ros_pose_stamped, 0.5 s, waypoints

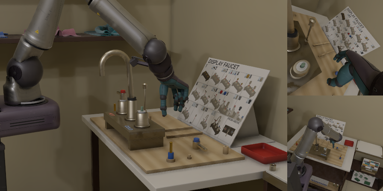R 471 -249 142, 2 -2 -100, 94 34 1, 67, tips 16 6 124, 24 87 125, 7 87 126, -10 40 66, -21 39 59. Base. Camera -380 -1370 479, 54 82 -20, 84 -55 0
pose: {position: {x: 0.4709, y: -0.2486, z: 0.1416}, orientation: {x: 0.574, y: 0.819, z: -0.002, w: 0.014}}
gripper: {position: 0.0667}
thumb: {thumb_x: 0.0155, thumb_y: 0.0055, thumb_z: 0.1243}
index: {index_x: 0.0241, index_y: 0.0872, index_z: 0.1252}
middle: {middle_x: 0.0066, middle_y: 0.0873, middle_z: 0.1255}
ring: {ring_x: -0.0098, ring_y: 0.0400, ring_z: 0.0658}
little: {little_x: -0.0211, little_y: 0.0395, little_z: 0.0591}
base: {forward: 0.0000, left: 0.0000, turn_left: 0.000}

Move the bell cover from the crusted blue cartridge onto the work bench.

pose: {position: {x: 0.4022, y: -0.1766, z: 0.1736}, orientation: {x: 0.575, y: 0.818, z: 0.001, w: 0.001}}
gripper: {position: 0.0668}
thumb: {thumb_x: 0.0156, thumb_y: 0.0052, thumb_z: 0.1241}
index: {index_x: 0.0240, index_y: 0.0874, index_z: 0.1249}
middle: {middle_x: 0.0066, middle_y: 0.0874, middle_z: 0.1256}
ring: {ring_x: -0.0099, ring_y: 0.0399, ring_z: 0.0657}
little: {little_x: -0.0208, little_y: 0.0395, little_z: 0.0592}
base: {forward: -0.0001, left: 0.0001, turn_left: 0.000}
